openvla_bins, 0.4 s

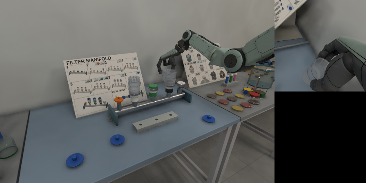R 194 -132 1075, 0 90 43, -86 -22 46, 50, tips 19 21 149, 31 90 150, 8 90 150, -13 50 71. Camera 473, 0 -90 -43

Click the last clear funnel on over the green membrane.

82 116 77 129 127 127 78 128 128 128 128 128 128 128 128 128 128 129 126
